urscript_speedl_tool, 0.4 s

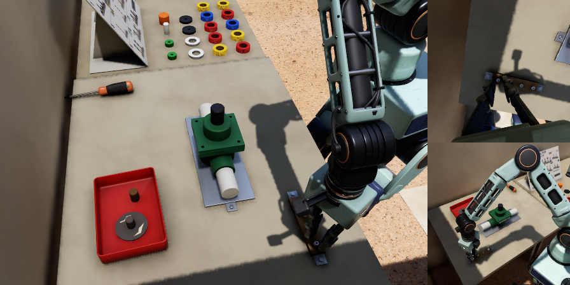R 217 666 354, 0 100 2, -66 -1 75, 21. Base. Camera 717, 0 74 67, 100 -1 0

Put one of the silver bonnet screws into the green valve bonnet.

speedl(in_tool([0.000, -0.003, 0.037, 0.00, 0.00, 0.00]), a=5)
rq_move(216)
set_base([0.000, 0.000, 0.000])
